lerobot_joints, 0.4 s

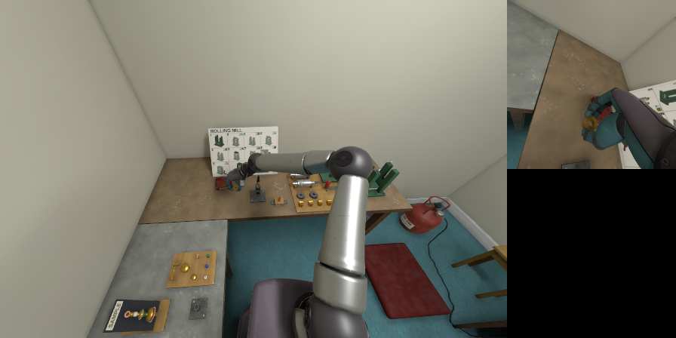R joints 8 61 53 85 -29 28 -37, 542 324 927, -1 -1 -100, 24 97 -2, 21, tips 15 28 124, 23 62 126, 6 66 125, -10 43 56, -22 42 51. Torso joints 725. Base. Camera 23 164 1612, 70 9 -71, 13 -99 0
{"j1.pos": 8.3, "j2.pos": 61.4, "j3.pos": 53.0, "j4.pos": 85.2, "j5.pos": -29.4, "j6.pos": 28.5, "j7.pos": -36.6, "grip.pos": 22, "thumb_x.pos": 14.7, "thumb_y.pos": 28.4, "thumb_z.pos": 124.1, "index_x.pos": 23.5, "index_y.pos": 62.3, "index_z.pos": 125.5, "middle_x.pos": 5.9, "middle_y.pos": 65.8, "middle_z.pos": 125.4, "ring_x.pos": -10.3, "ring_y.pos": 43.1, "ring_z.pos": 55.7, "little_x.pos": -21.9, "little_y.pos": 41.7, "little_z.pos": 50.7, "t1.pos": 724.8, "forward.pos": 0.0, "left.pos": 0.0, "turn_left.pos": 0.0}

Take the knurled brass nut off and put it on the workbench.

{"j1.pos": -19.6, "j2.pos": 56.4, "j3.pos": 14.4, "j4.pos": 92.5, "j5.pos": -20.5, "j6.pos": -2.9, "j7.pos": -1.3, "grip.pos": 6, "thumb_x.pos": 15.7, "thumb_y.pos": 39.9, "thumb_z.pos": 121.3, "index_x.pos": 22.6, "index_y.pos": 57.4, "index_z.pos": 124.2, "middle_x.pos": 5.9, "middle_y.pos": 58.8, "middle_z.pos": 123.0, "ring_x.pos": -10.5, "ring_y.pos": 43.4, "ring_z.pos": 55.5, "little_x.pos": -21.5, "little_y.pos": 41.7, "little_z.pos": 50.6, "t1.pos": 724.8, "forward.pos": -0.1, "left.pos": 0.0, "turn_left.pos": 0.0}
